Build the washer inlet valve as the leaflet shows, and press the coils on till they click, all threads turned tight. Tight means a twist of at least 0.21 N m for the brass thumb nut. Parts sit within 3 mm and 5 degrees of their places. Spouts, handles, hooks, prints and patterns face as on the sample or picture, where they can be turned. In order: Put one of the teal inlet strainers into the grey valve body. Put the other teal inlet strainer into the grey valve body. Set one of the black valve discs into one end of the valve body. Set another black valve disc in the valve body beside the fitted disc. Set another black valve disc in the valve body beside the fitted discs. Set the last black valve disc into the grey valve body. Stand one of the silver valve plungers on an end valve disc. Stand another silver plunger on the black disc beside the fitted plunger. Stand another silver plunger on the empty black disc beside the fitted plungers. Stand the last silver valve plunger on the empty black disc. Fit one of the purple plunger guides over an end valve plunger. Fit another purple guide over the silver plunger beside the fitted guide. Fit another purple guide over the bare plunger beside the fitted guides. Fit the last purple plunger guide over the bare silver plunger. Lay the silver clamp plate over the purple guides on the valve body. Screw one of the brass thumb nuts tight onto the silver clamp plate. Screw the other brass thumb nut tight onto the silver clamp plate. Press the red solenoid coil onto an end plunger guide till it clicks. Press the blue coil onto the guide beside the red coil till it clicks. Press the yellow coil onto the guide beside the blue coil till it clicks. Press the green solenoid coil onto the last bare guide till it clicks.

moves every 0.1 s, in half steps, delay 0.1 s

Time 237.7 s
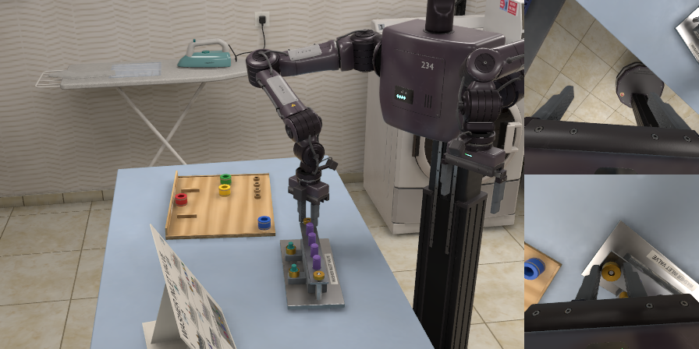C524 R525731672500600500578500437034e496636734 L605669580500600500433500574110e674580606

R500498502500402500500
R500500500498396500500e501484490
R502500502498396500500
R502498502500396500500
R502498502500396500500e501480486
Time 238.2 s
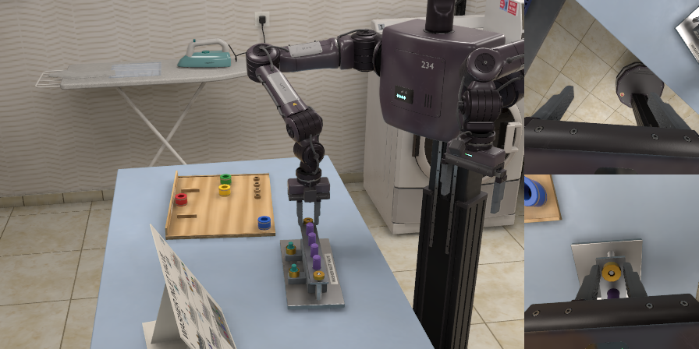C524 R525731672500600500597500526034e496632732 L605669580500600500433500574110e674580606

R500498502500396500500
R500498502500396500500
R500500502498396500500e501482488
R500500502498396500500
R500498504500396500500
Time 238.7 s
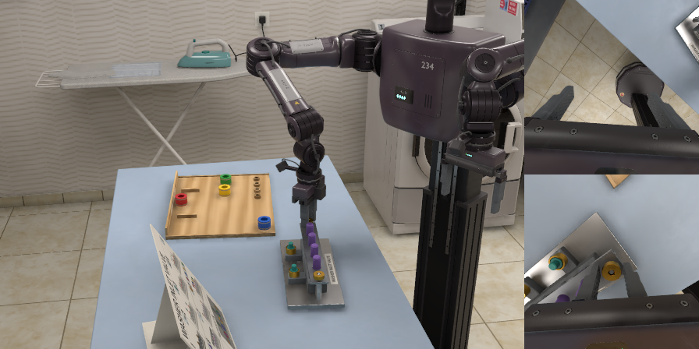C524 R525731672500600500531500595034e496626729 L605669580500600500433500574110e674580606

R502498504500394500500e503476486
R502500502500394500500
R500498502498396500500
R500498502498398500500
R502498504500396500500e500498498
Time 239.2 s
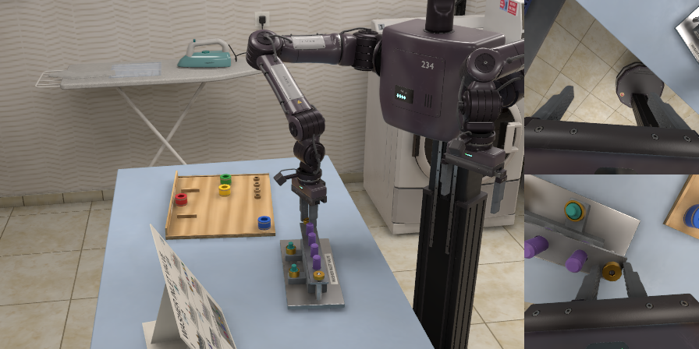C524 R525731672500600500437500577034e497620727 L605670580500600500433500574110e674580606

R502500502500396500500
R500500502500396500500e500502498
R500498502500394500500
R502498502500394500500e500502498
R502498502498396500500
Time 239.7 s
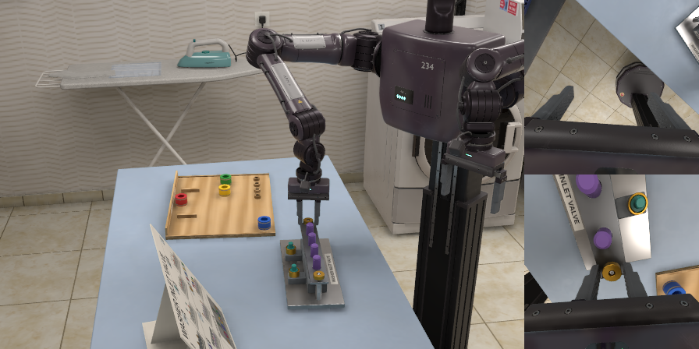C524 R525731672500600501401500488034e497620726 L605670580500600500433500574110e674581606

R500500504498396500500e500500502
R500500502500396500500e498510504
R500500502500396500500
R500498502500396500500e500502498
R502498502500398500500
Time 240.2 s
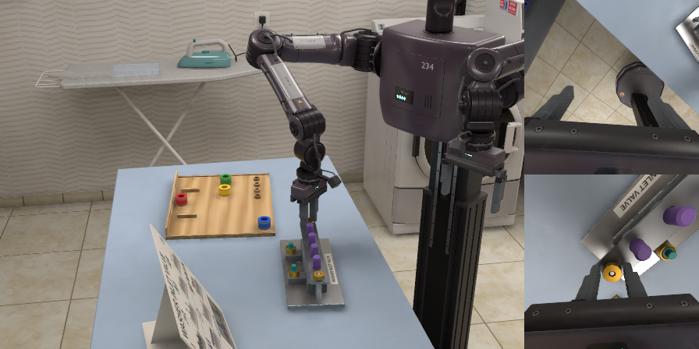C524 R525731672500600500456500410034e497621727 L605669580500600500433500574110e674581606

R502500502500408500500
R500498502500426500500
R500498504500458500500
R500500502500486500500
R500500502500498500500
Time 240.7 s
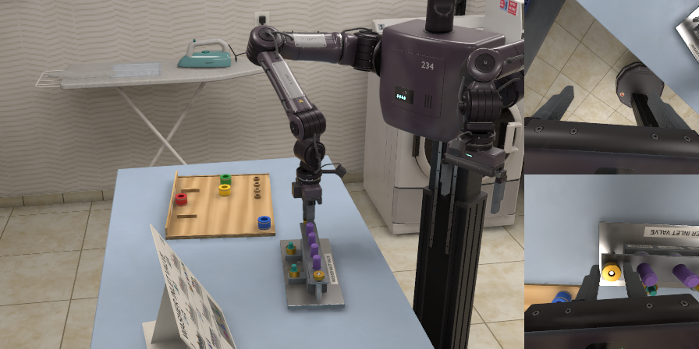C524 R525731672500600500519500402034e497618725 L605670580500600500433500574110e674580606

R500500502500500500482
hold
R502498504
hold
hold
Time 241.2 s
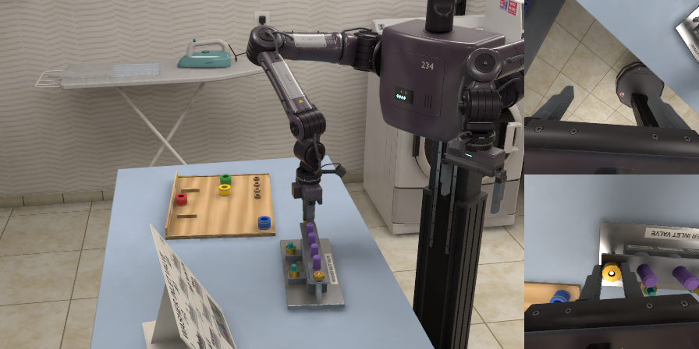C524 R525731672500600500520500402027e497618725 L605670580500600500433500574110e674580606

hold
R502498502500506500500
R502498502500532500500
R502498502498560500500
R502498502500584500500
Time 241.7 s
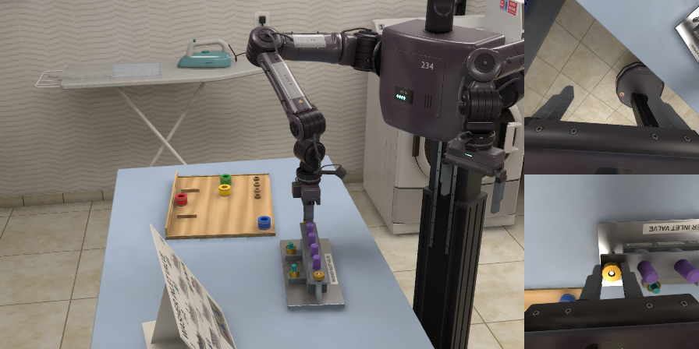C524 R525731672500600500496500400027e497620726 L605670580500600500433500574110e674581606

R502498502500598500500
R502498502500604500500
R502498502500604500500
R502498502500604500500
R502498502500604500500e498518506
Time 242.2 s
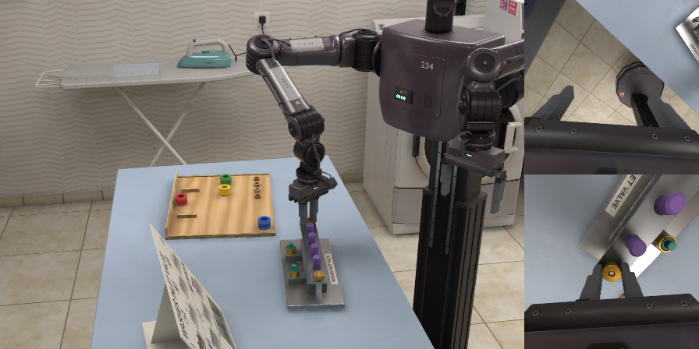C524 R525731672500600500415500447027e496627730 L605670580500600500433500574110e674581606

R502498504500606500500
R502498504500604500500
R502498504500604500500
R502498504500606500500e502514500
R502498504500604500500
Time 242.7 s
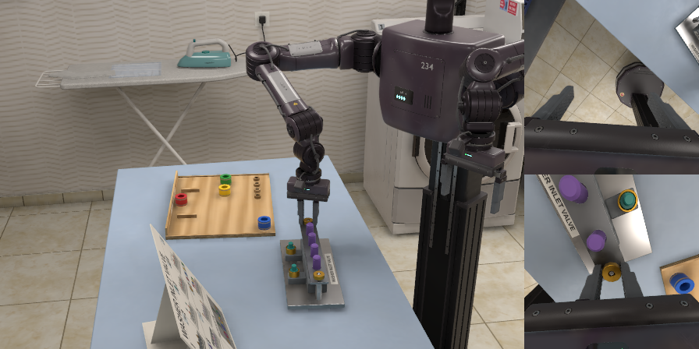C524 R525731672500600500410500543027e496632732 L605669580500600500433500574110e674581607

R502498502500604500500
R504498502500604500500
R504498502500606500500
R504498502500606500500e502512498
R504498502500604500500e500496494
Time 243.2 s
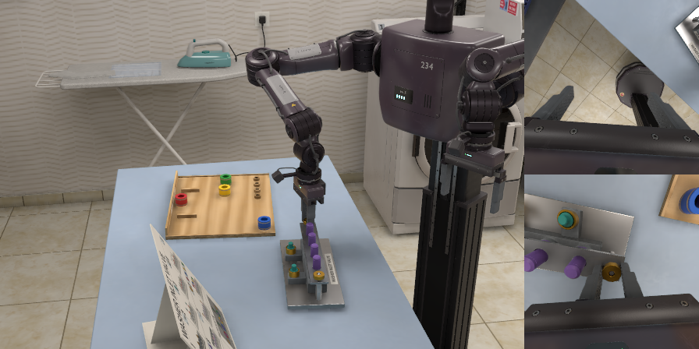C524 R525731672500600500488500599027e496636734 L605669580500600500433500574110e674581606

R504498502500604500500e500496494
R504498502500604500500
R504498502500604500500e500500496
R504498502500604500500e501492490
R504498502500604498500
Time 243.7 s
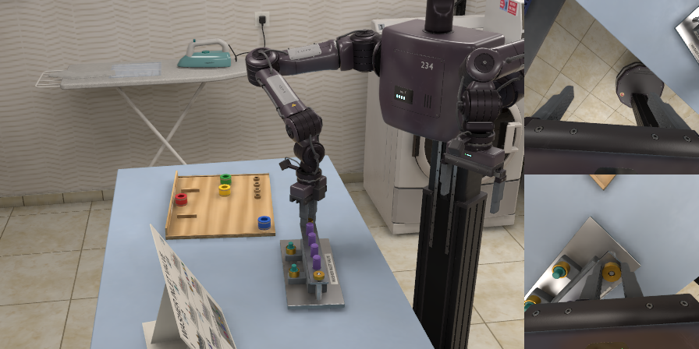C524 R525732672500600500577500564027e496635734 L605669580500600500433500574110e674580606

R504498502500604498500e500504502
R502498502500606500500e500496494
R502498502500606500500e500500496
R502498502500604500500
R502498502500602500500
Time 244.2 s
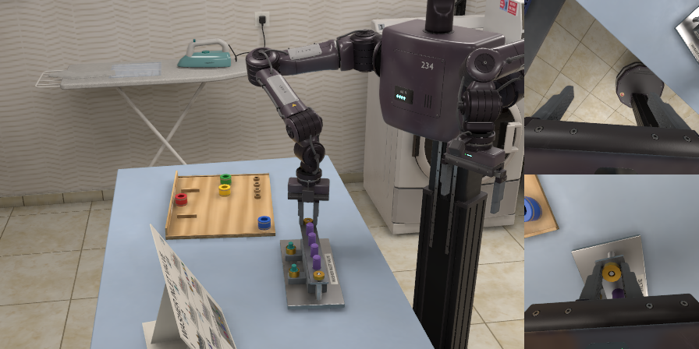C524 R525732672500600500596500470027e496637734 L605670580500600500433500574110e674581606

R502498502500592500500e502512500
R502498502500574500500
R502498502500544500500
hold
hold
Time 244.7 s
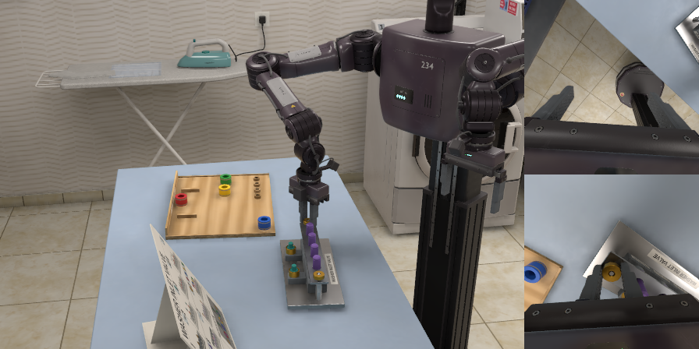C524 R525732672500600500566500425027e496639735 L605670580500600500433500574110e674580606

hold
R502498502500500500510
R502498502500500500507
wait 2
R500500502500482500500
R500500502500454500500
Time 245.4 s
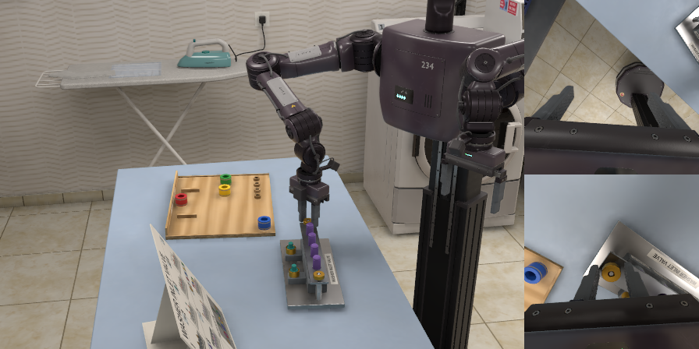C524 R525731672500600500567500426036e496639735 L605670580500600500433500574110e674580606

R500498502500426500500e498488494
R500498502500408500500
R500498502500400500500e498484492
R502500502500396500500
R502500502500394500500e499480490
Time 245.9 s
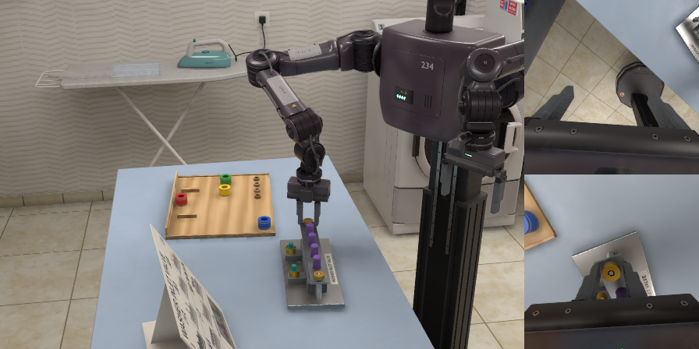C524 R525731672500600500600500495034e496635733 L605670580500600500433500574110e674581606

R502498504500394500500
R500498502500396500500
R500500502500396500500e498480492
R500500502500396500500
R500498502500396500500
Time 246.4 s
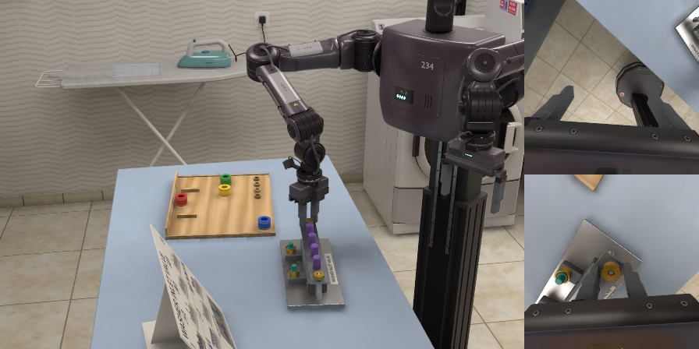C524 R525732672500600500557500582034e496630731 L605670580500600500433500574110e674581606

R502498504500396500500
R502498502500396500500e501480488
R500498502500396500500
R500498502500394500500
R500500502500396498500e503478488
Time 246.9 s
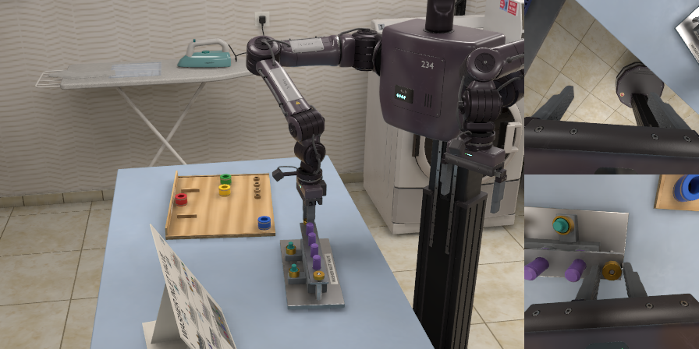C524 R525732672500600500462500593034e496625729 L605670580500600500433500574110e674580606

R500500502500396498500
R500498502498396500500
R502498504498396500500
R502498504500396500500e502498492
R502498502500396500500
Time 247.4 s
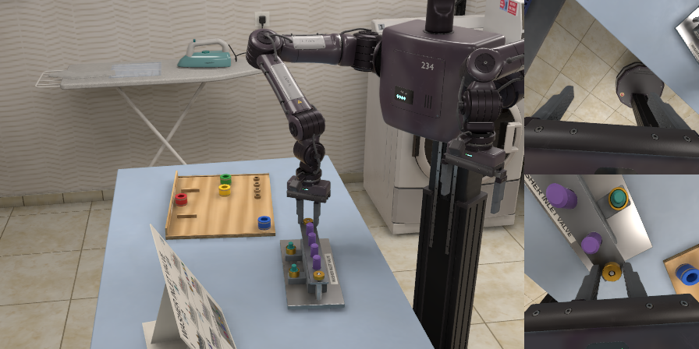C524 R525732672500600500402500518034e497621726 L605669580500600500433500574110e674581606

R500500502500396500500e500506498
R500500502500394500500
R500500502500396500500e500506498
R500498502498396500500
R502498504500396500500e500500500
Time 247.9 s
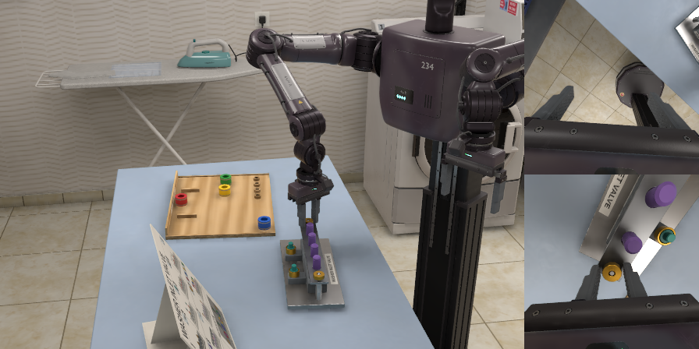C524 R525732672500600500431500427034e497621726 L605670580500600500433500574110e674581606

R502498502500394500500e500504498
R502500502500402500500
R500500502500416500500
R500498502500440500500
R500498502500474500500
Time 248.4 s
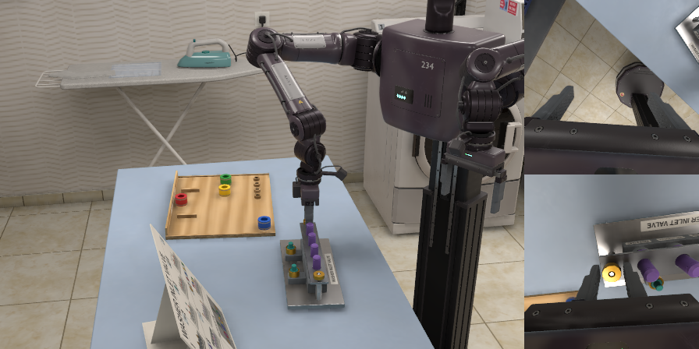C524 R525732672500600500513500401034e497619725 L605670580500600500433500574110e674580606

hold
hold
R500498504500500500482
hold
hold
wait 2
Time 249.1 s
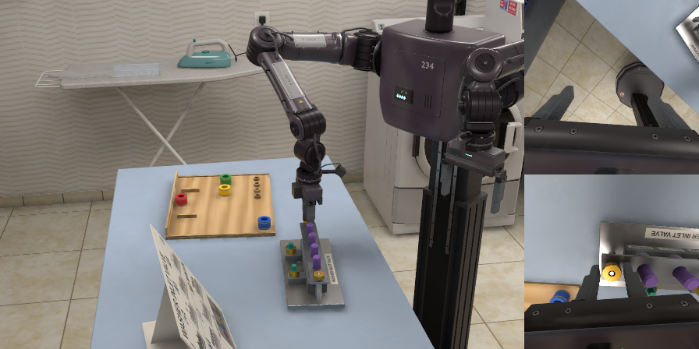C524 R525731672500600500520500402033e497619725 L605670580500600500433500574110e674580606

hold
hold
hold
R502500502500518500500
R502500502500546500500
R502500502500574500500
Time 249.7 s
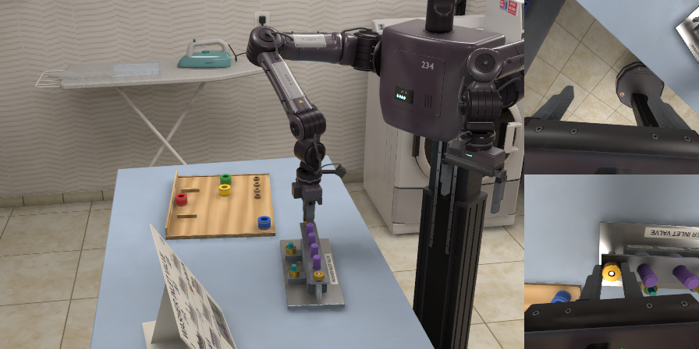C524 R525731672500600500509500400027e497620726 L605670580500600500433500574110e674580606

R500500502500592500500
R502500502498600500500
R502500502500604500500
R502500504500604500500e498518506 Le494500498
R502500504498604500500
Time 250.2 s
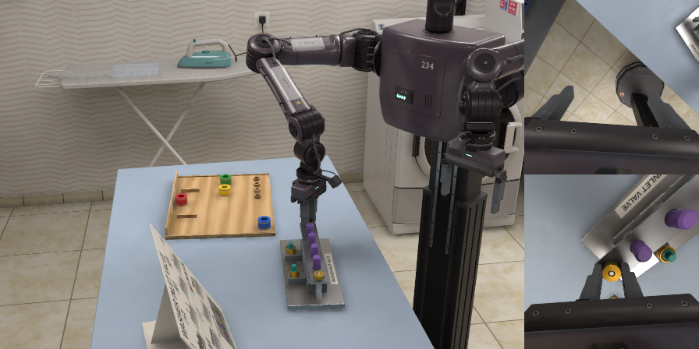C524 R525731672500600500427500431027e496626729 L605670580500600500433500574110e674581606

R502500504500606500500
R502500504500606500500
R502500504500604500500
R502500504500604500500e500514504
R502500504500604500500
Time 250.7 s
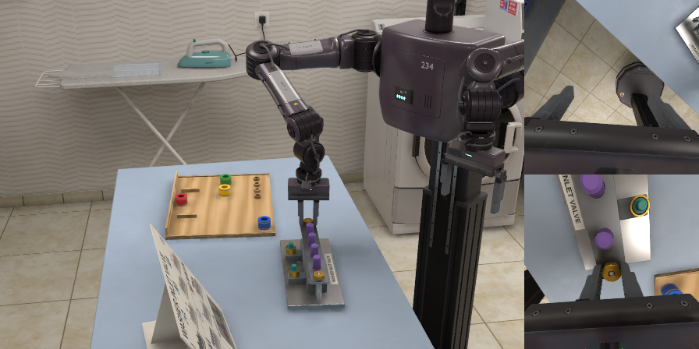C524 R525732672500600500403500524027e496631732 L605670580500600500433500574110e674581606

R504500504500606500500
R504500504500604500500
R504500504500604500500
R504500502500604500500e502516500
R504500502500604500500e500502498
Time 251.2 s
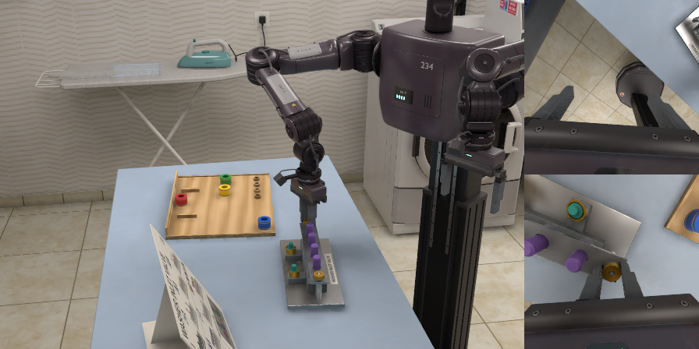C524 R525732672500600500468500595027e496636734 L605670580500600500433500574110e674581606

R504500502500604500500e500494492
R504500502500604500500
R504500502500606500500e502512498
R504500502500606500500e500498494
R504500502500604500500e500494492
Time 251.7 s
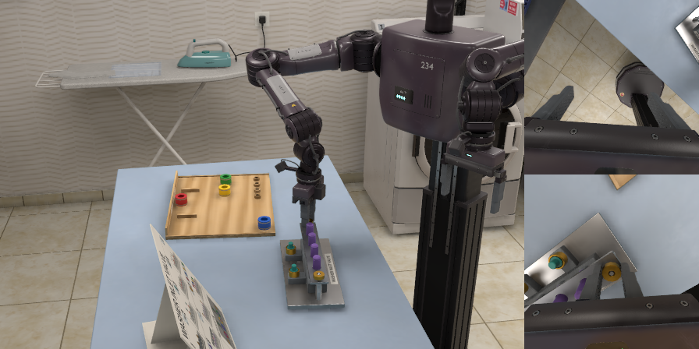C524 R525732672500600500563500578027e496636734 L605669580500600500433500574110e674581606

R504500502500604500500
R504500500500604500500e500500494
R502500500500604500500e498494496
R502500500500604500500
R502500500500604500500
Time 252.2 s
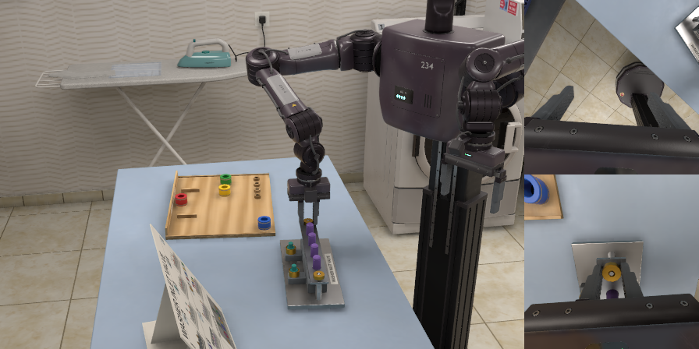C524 R525732672500600500599500490027e496637734 L605670580500600500433500574110e674581606

R502500500500598500500e502514500
R502500500500586500500
R502500502500560500500
R502500502500526500500
R502500502500506500500
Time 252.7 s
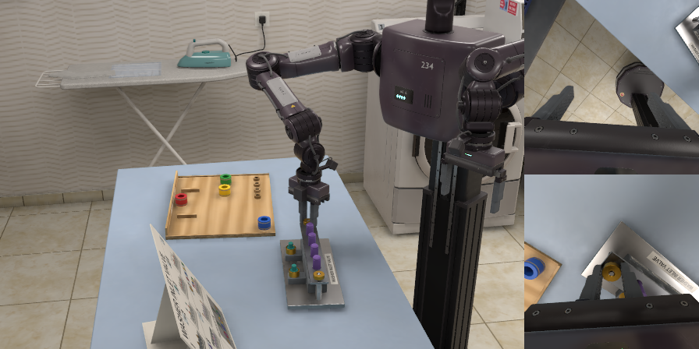C524 R525732672500600500567500425027e496639735 L605669580500600500433500574110e674581606

hold
hold
R502500502500500500510
R502500502500500500507
hold
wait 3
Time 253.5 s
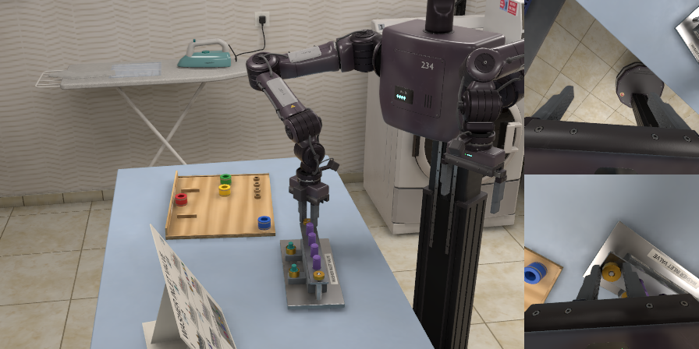C524 R525732672500600500566500425036e496640735 L605670580500600500433500574110e674581606

R500498502500484500500
R500498502498454500500
R500500502498426500500e498484494
R500500502500408500500
R500498500500398500500
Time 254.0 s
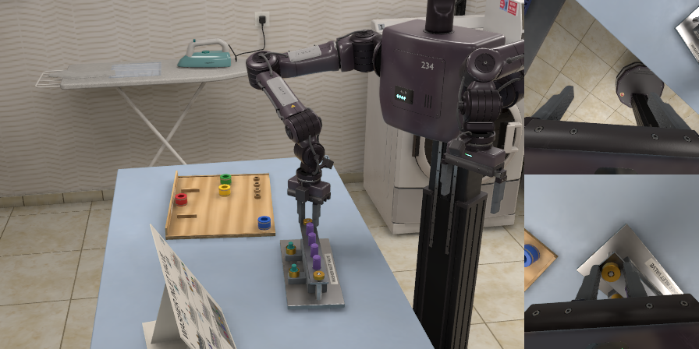C524 R525732672500600500591500458034e496637734 L605670580500600500433500574110e674581606

R500498502500396500500
R502498502500396500500e499480490
R502498504500396500500
R500498502500394500500
R500500502498394500500
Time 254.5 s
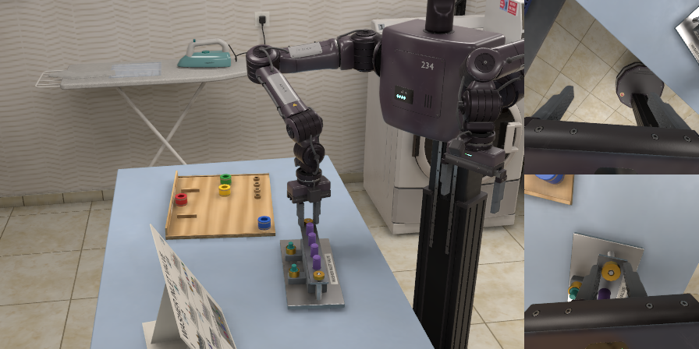C524 R525732672500600500585499553034e496633732 L605669580500600500433500574110e674581606

R500500502498396500500e501480490
R500498504500396500500
R502498502500396500500
R502500502500396500500e501482486
R500500502498396500500
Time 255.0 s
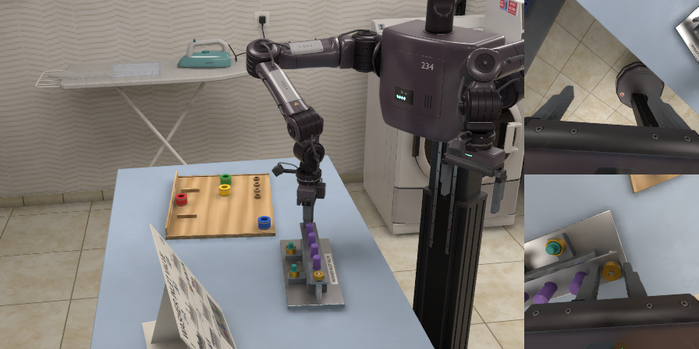C524 R525732672501600500501500600034e496627730 L605669580500600500433500574110e674581606

R500498502498396500500
R500498504500396500500e503478486
R500498502500394500500
R502498502500396500500
R502500502500396500500
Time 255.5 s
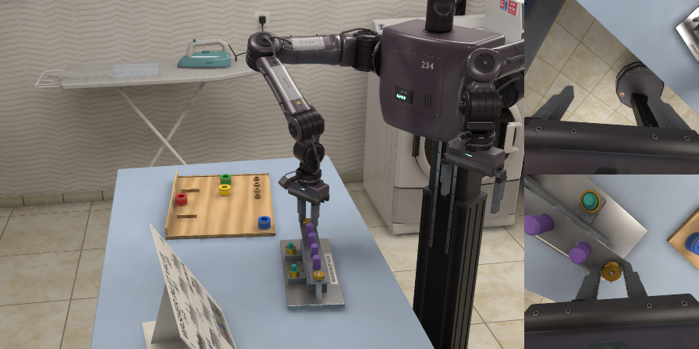C524 R525732672500600500416500555034e497622727 L605670580500600500433500574110e674581606

R500500502498396500500e502496494
R500498502498396500500
R502498504500396500500e498504504
R502498504500394500500
R500500502500396500500e500502498
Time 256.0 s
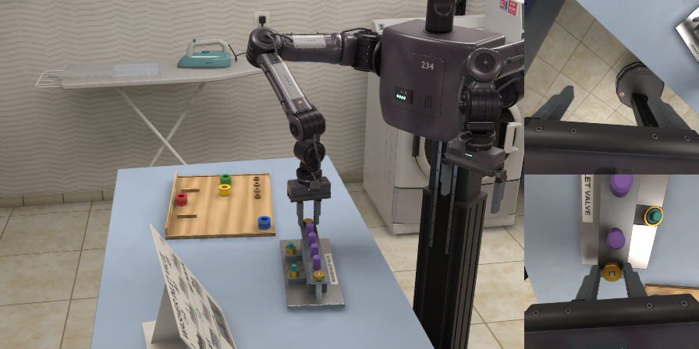C524 R525732672500600500409500460034e497621726 L605669580500600500433500574110e674580606

R500500500500396500500e500504498
R500500502500396500500e500504500
R502498502500394500500e500502498
R502498504500402500500
R500498504500416500500
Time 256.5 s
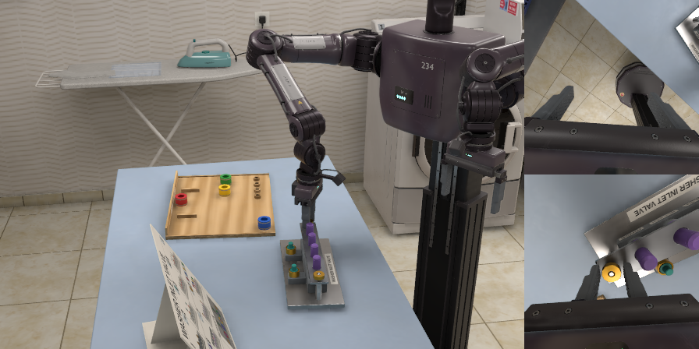C524 R525732672500600500484500401034e497621726 L605669580500600500433500574110e674580606

R500498502500440500500
R502500502500472500500
hold
hold
R500498502500502500482
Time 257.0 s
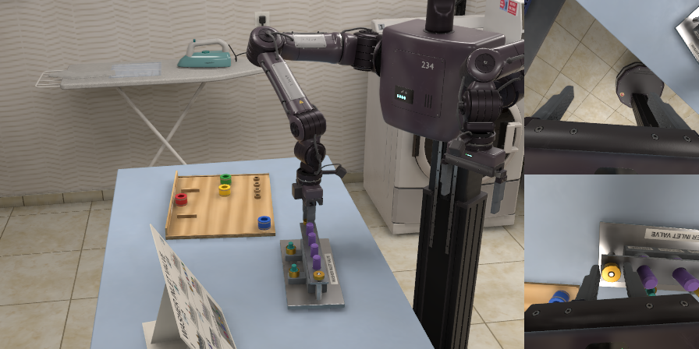C524 R525732672500600500519500402034e497619725 L605670580500600500433500574110e674581606

hold
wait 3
R500500502
hold
hold
R500500502498516500500
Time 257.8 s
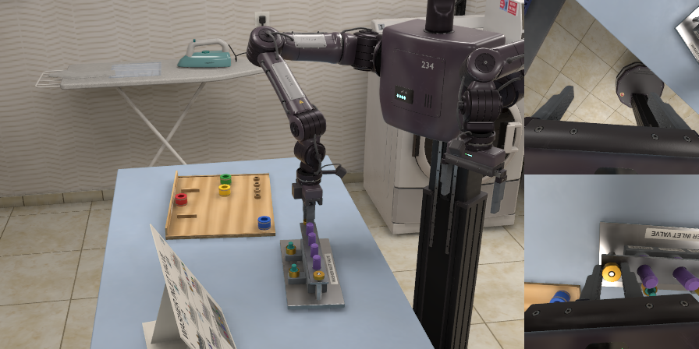C524 R525732672500600500519501402027e497619725 L605670580500600500433500574110e674581606

R500500502498546500500
R500500502498574500500
R500500502498592500500
R500500502498602500500
R500500502498604500500
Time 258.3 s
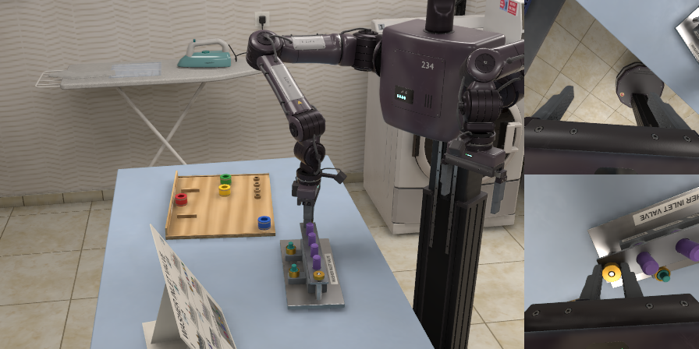C524 R525732672500600500460500408027e496624728 L605670580500600500433500574110e674581606

R500500504500604500500e500520506
R500500504500606500500
R502500504500604502500
R502500504500604502500
R502500504500604500500e500518506
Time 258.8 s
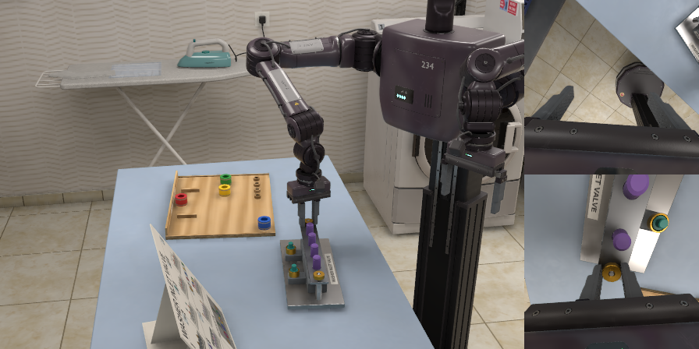C524 R525732672500600500401500484027e496630731 L605670580500600500433500574110e674580606

R502500504500604500500
R502500504500604500500
R504500504500604500500
R504500504500604500500e500512504
R504500504500604500500
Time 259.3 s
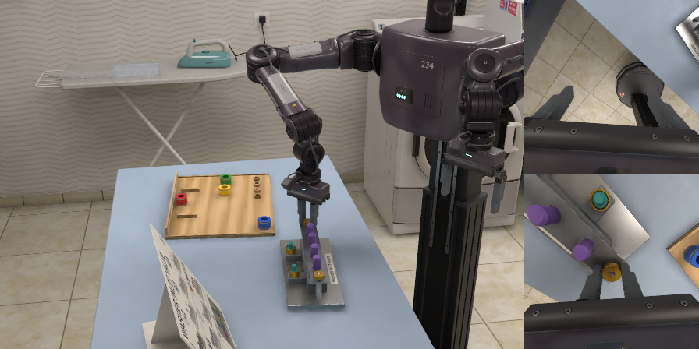C524 R525732672500600500433500575027e496634733 L605670580500600500433500574110e674581606

R504500504500606500500
R504500502500606500500
R504500502500604500500e500496492
R504500502500604500500
R504500502500604500500e502504494
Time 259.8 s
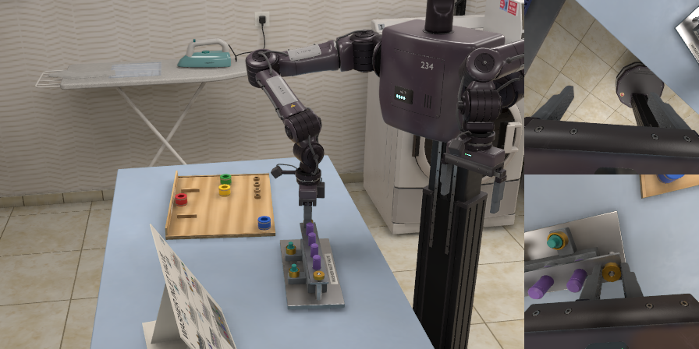C524 R525732672500600500527500596027e496636734 L605669580500600500433500574110e674581606

R504500502500604500500e500494492
R504500502500604500500
R504500500500604500500e502512496
R504500500500604500500e500496492
R504500500500604500500
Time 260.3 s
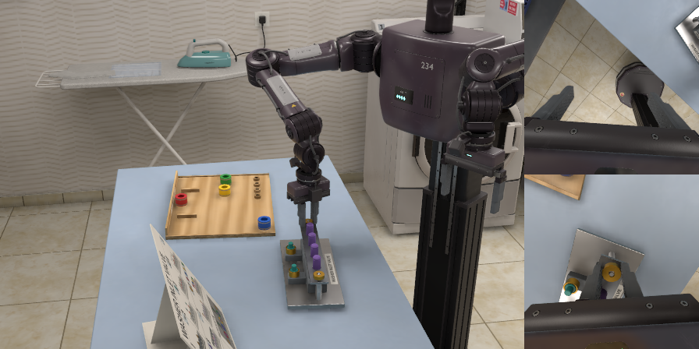C524 R525732672500600500596500529027e496636734 L605669580500600500433500574110e674581606

R502500500500604500500e500506500
R502500500500606500500
R502500500498598500500
R502500500498586500500
R502500500500560500500e500506500
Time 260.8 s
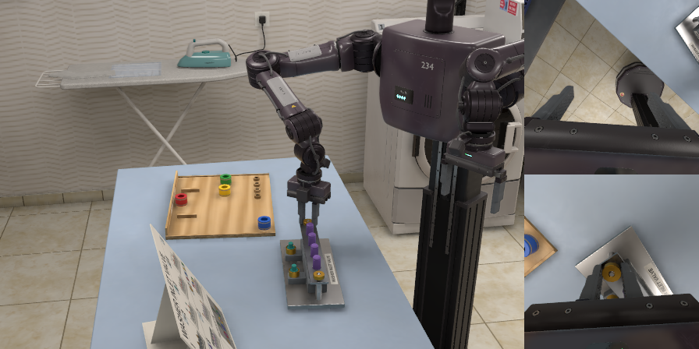C524 R525732672500600500579500439027e496639735 L605670580500600500433500574110e674581606

R500500500500526500500
R500500500500506500500
hold
hold
R500500500500500500510
R500500500500500500507
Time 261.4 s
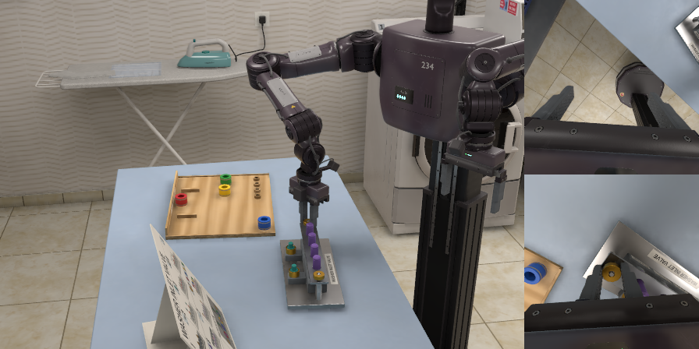C524 R525732672500600500566500425027e496639735 L605669580500600500433500574110e674581606

hold
hold
hold
hold
R502498504500484500500
R502498504500454500500
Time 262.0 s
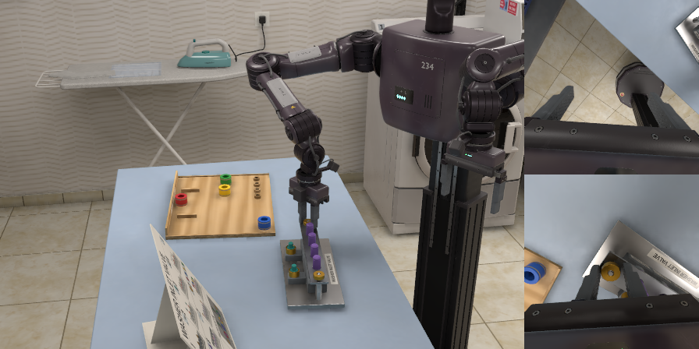C524 R525732672500600500567500426034e496639734 L605670580500600500433500574110e674581606

R500498504498428500500
R500500502498410500500e498484496
R500500502500400500500
R502498502500398500500
R502498502500398500500
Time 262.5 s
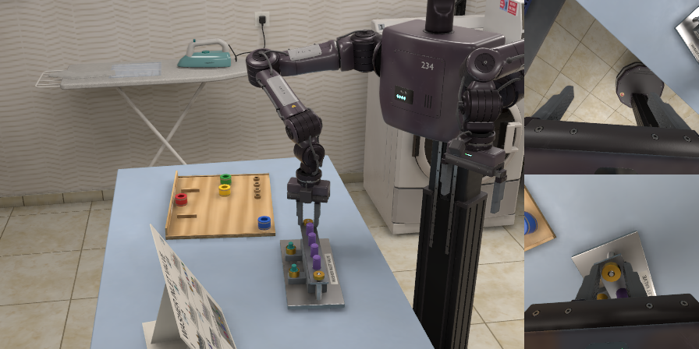C524 R525732672500600500600500494034e496636734 L605670580500600500433500574110e674581606

R502498502500398500500e499480490
R500498502500398500500
R500500502500398500500
R502500502500398500500e501484488
R502498502498398500500
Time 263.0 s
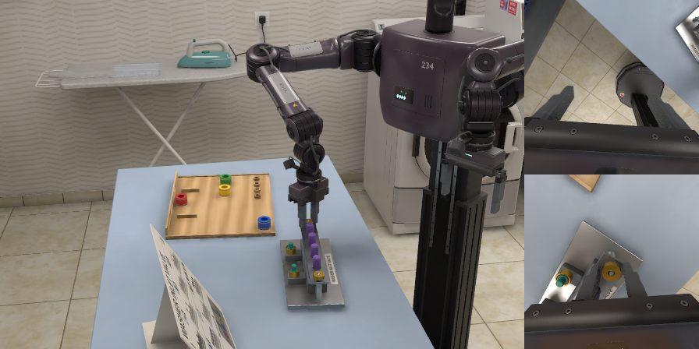C524 R525732672500600500561499579034e496631731 L605670580500600500433500574110e674581606

R500498502498398500500
R500500504500398500500e501478486
R500498502500398500500
R500498502500398500500
R502498502500398500500
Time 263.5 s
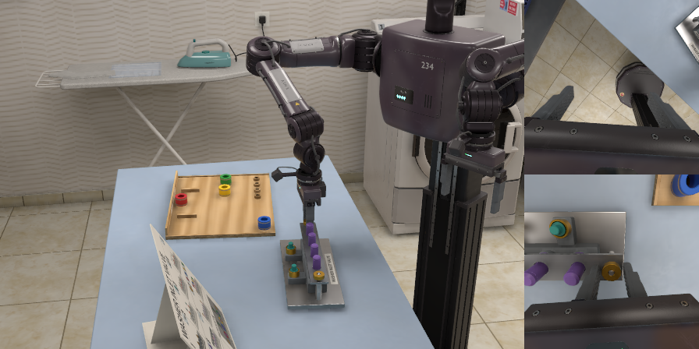C524 R525732672500600500468500595034e496626729 L605670580500600500433500574110e674581606

R502500502498398500500e503476488
R500500502498398500500
R500498502500398500500
R502498502500398500500e500500498
R502498502500398500500
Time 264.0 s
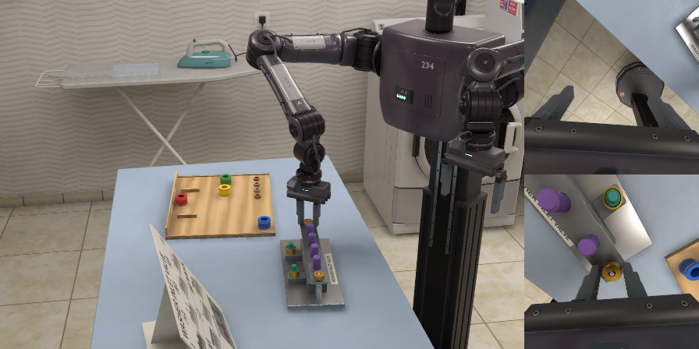C524 R525732672500600500404500526034e497621726 L605670580500600500433500574110e674581606

R500500504500398500500e500502498
R500500502500398500500
R500498502500398500500e500496498
R500498502498398500500e500504502
R502500504500406500500
